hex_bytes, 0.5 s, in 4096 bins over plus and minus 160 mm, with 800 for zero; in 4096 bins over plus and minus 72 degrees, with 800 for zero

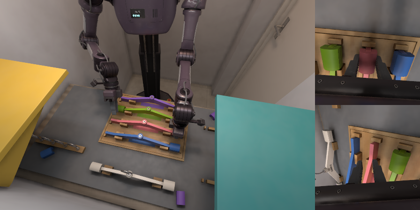R -220 628 367, 1 82 -58, 4 58 82, 22. L 95 682 271, 0 100 1, -21 1 -98, 35. Base. Camera 1595, 0 84 54, 100 1 0

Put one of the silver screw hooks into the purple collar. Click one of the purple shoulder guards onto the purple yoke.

800800800800800800CD6807800804800800800907800800800
